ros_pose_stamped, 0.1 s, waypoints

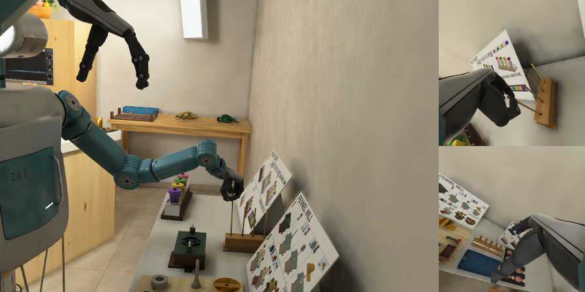R 439 -178 610, 0 0 -100, 100 0 0, 96, tips 15 -12 123, 21 106 124, 4 106 125. L 539 493 173, 6 9 -99, -51 -85 -11, 0, tips 18 -37 106, 19 -52 107, 6 -44 66. Base. Camera 804 -838 662, -23 95 -21, 96 25 7
right_pose: {position: {x: 0.4385, y: -0.1775, z: 0.6105}, orientation: {x: -0.707, y: -0.707, z: 0.001, w: 0.001}}
right_gripper: {position: 0.0960}
right_thumb: {thumb_x: 0.0150, thumb_y: -0.0120, thumb_z: 0.1231}
right_index: {index_x: 0.0212, index_y: 0.1056, index_z: 0.1243}
right_middle: {middle_x: 0.0040, middle_y: 0.1063, middle_z: 0.1253}
left_pose: {position: {x: 0.5388, y: 0.4926, z: 0.1730}, orientation: {x: -0.963, y: 0.266, z: -0.018, w: 0.051}}
left_gripper: {position: 0.0000}
left_thumb: {thumb_x: 0.0177, thumb_y: -0.0365, thumb_z: 0.1061}
left_index: {index_x: 0.0191, index_y: -0.0525, index_z: 0.1075}
left_middle: {middle_x: 0.0062, middle_y: -0.0438, middle_z: 0.0664}
base: {forward: 0.0000, left: 0.0000, turn_left: 0.000}

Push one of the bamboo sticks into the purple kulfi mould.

right_pose: {position: {x: 0.4381, y: -0.1778, z: 0.6104}, orientation: {x: -0.707, y: -0.707, z: 0.000, w: 0.000}}
left_pose: {position: {x: 0.4386, y: 0.5593, z: 0.2230}, orientation: {x: -0.914, y: 0.402, z: -0.024, w: 0.048}}
left_gripper: {position: 0.0003}
left_thumb: {thumb_x: 0.0182, thumb_y: -0.0400, thumb_z: 0.1041}
left_index: {index_x: 0.0201, index_y: -0.0485, index_z: 0.1055}
left_middle: {middle_x: 0.0062, middle_y: -0.0443, middle_z: 0.0649}
base: {forward: 0.0000, left: 0.0005, turn_left: 0.000}
